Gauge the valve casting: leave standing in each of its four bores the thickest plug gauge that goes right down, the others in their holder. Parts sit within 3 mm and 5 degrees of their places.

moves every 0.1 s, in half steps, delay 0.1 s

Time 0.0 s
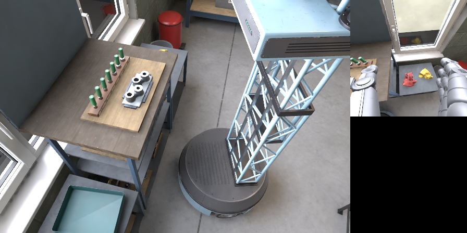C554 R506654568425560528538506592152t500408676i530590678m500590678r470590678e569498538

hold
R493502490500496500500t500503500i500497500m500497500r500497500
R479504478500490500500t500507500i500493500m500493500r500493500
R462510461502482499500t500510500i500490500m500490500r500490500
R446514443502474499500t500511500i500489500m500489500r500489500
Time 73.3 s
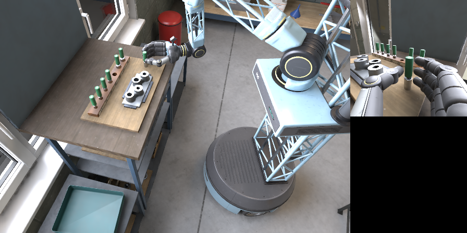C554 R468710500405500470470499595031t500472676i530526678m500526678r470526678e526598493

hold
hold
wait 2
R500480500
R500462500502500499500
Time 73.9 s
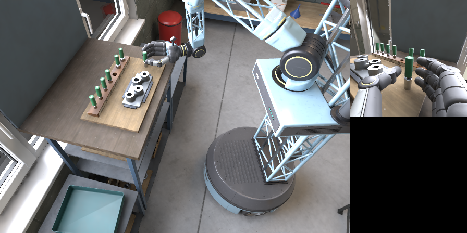C554 R468710500405500470470499595035t500469676i530528678m500528678r470528678e526598493

R500460500507492492500
R497468500511484487500
R497474502514478482500
R498478501516476478500
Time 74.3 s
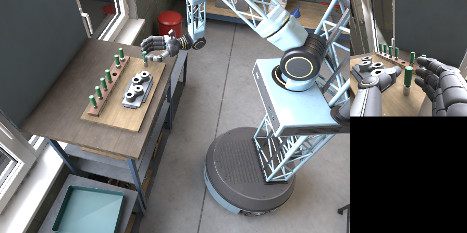C554 R468703500407508463463496593035t500469676i530528678m500528678r470528678e529589489

R498478501516476478500
R497478502516476478500
R497478502516476478500
R496480501516476478500
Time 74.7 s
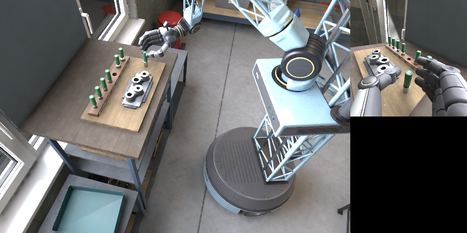C554 R468698500420530448443492582036t500469676i530528678m500528678r470528678e531577478

R496480501516476478500
R496480501516476478500
R496478501516476478500
R496478501516476478500e492486459
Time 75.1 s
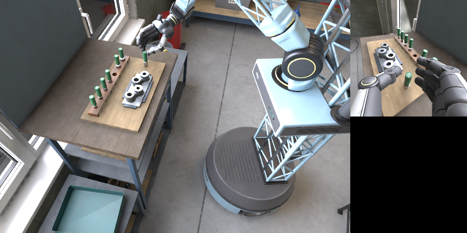C554 R467694500437548439429493570036t500469676i530528678m500528678r470528678e531572471

R496480501516476478500
R496482498516476478500
R497484500511480482500
R497488500508486487500
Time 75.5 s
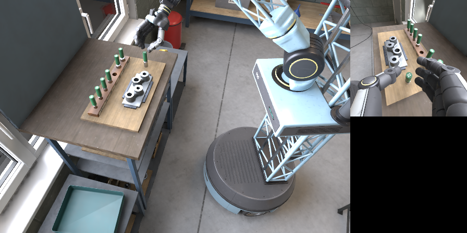C554 R467691500454562436418498557036t500469676i530528678m500528678r470528678e530571464

R498496501505492494500
R499502498
hold
hold
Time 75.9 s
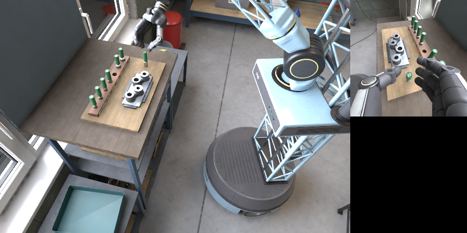C554 R467691500460566436415499553036t500469676i530528678m500528678r470528678e529571462

hold
R500516500
R500534500
R500546500
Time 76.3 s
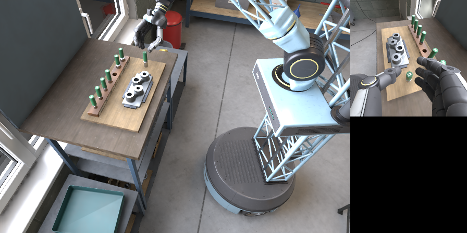C554 R467694500460566436415499553036t500469676i530528678m500528678r470528678e527573463

R500546500
R500540500
R500534500
R500518500
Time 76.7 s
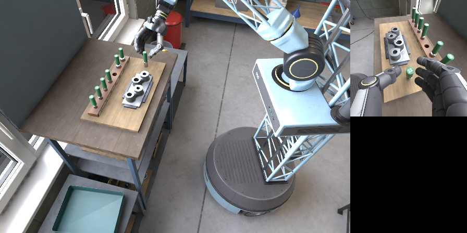C554 R467702500460566436415500553036t500469676i530528678m500528678r470528678e525577465

hold
hold
Rt500501500i500499500m500499500r500499500
Rt500505500i500495500m500495500r500495500
Rt500508500i500492500m500492500r500492500
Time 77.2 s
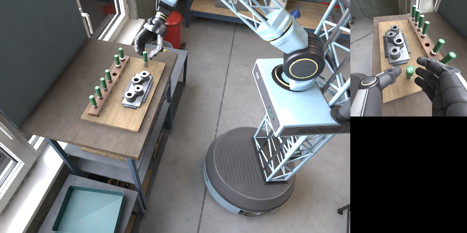C554 R467704500460566436415499553034t500470676i530527678m500527678r470527678e524579465

Rt500511500i500489500m500489500r500489500
Rt500501500i500499500m500499500r500499500
Rt500504499i500498500m500498500r500498500
Rt500506498i500498499m500497499r500498499
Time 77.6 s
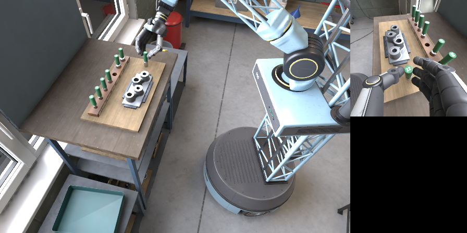C554 R467703500460566436415499553021t500477676i530521678m500521678r470521678e524579465

Rt500508498i500495499m500495499r500495499
Ri500496499
Rm500495499
R500496500i500498500m500493498r500498500
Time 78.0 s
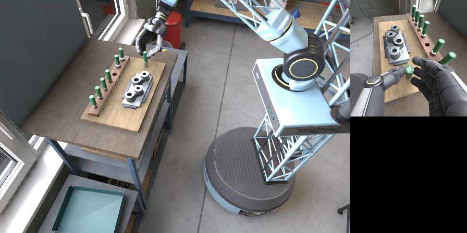C554 R467704500460566436415499553017t500481675i530517677m500521678r470517677e524579465

R500480500t500504499
R500458497
R498434487t500505499
R494422472i500499500m500492498r500499500
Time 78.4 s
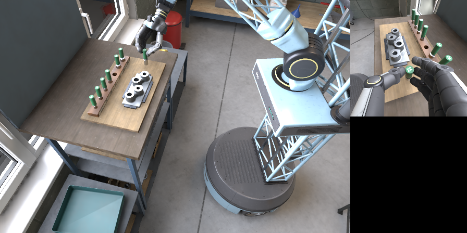C554 R466695499459566436415499553017t500481675i530516677m500521678r470515677e527573462

R487434445
R480454418
R477472400i500499500r500499500
R476484396t500506498m500491497
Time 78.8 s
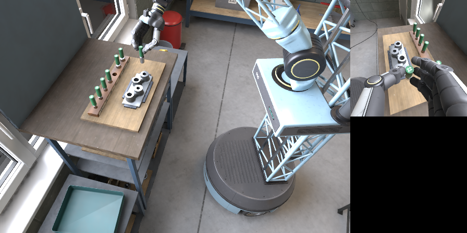C554 R463685486459566437415499553017t500481675i530515677m500521679r470515677e531565454

R476492396
R475496394
R475500394
R476502396
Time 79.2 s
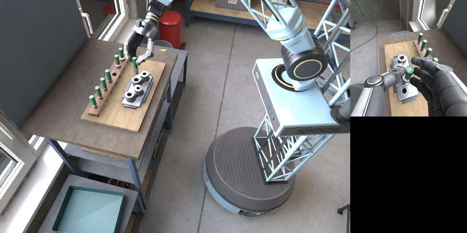C554 R457684460460566436415499553016t500481675i530514677m500521679r470514677e535558438

R477508400
R478514409
R485520432
R491524457
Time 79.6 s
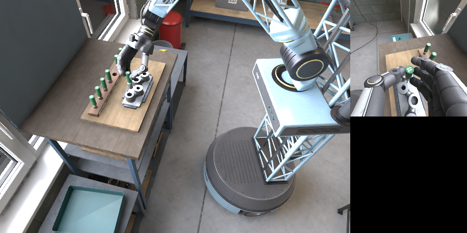C554 R453687441460566436415499553016t500481675i530514677m500521679r470514677e536557429

R497520482
R499510496
hold
R501500502
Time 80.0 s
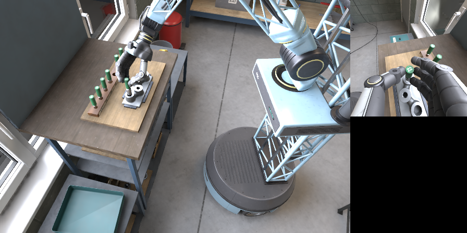C554 R452690439460566436415499553016t500481675i530514677m500521679r470514677e534558428

hold
hold
hold
R498500501
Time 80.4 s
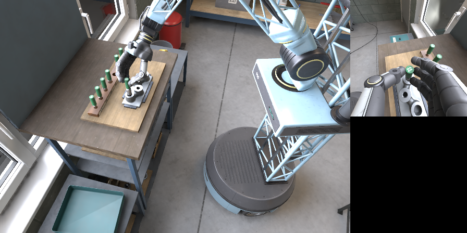C554 R453690439460566436415499553016t500481675i530514677m500521679r470514677e534558428

R500502503
R500506503501500502500
R501510502
R500510500
